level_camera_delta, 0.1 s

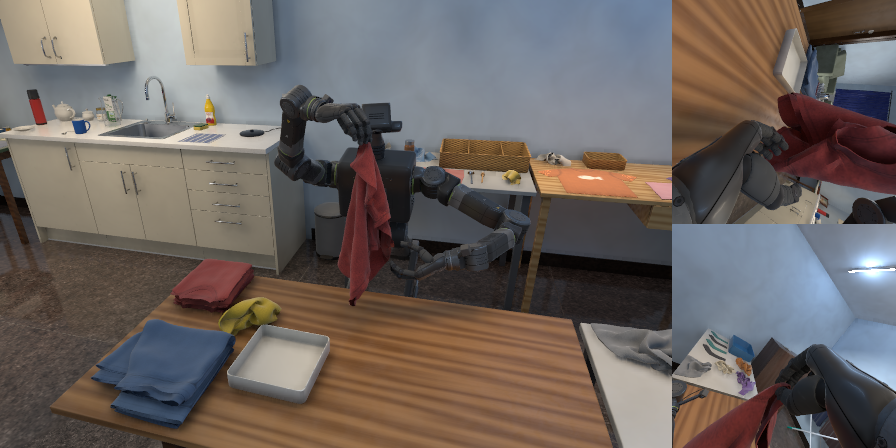R 67 287 1129, 53 77 -36, 63 -64 -44, 0, tips 16 46 122, 21 58 126, 4 56 124, -12 51 122, -28 54 109. L 176 648 1169, -82 -28 50, 53 -69 49, 52, tips 15 -13 124, 21 -81 126, 4 -81 125, -13 -81 122, -28 -83 109. Base. Camera 843, -1 42 91, 100 2 0

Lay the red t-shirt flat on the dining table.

R500500500t501514494i499487495m500496498r500500500l500500500 L485495508500500500499t500501500i500499500m500500500r500499500 B500500500
